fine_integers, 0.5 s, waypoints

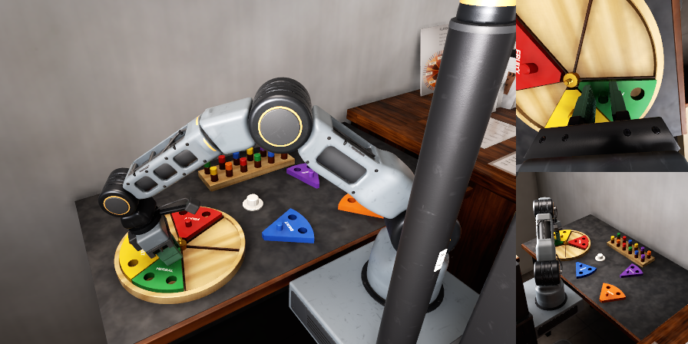R 363 383 55, -5 -33 -94, -99 15 0, 25. Base. Camera -251 493 621, 74 -41 -53, -50 -87 -3
36276,38286,5496,18641,-21698,3209,2470,0,0,0

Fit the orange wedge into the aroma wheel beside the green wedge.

36276,32192,8919,18742,-21997,2878,3270,20,1,0
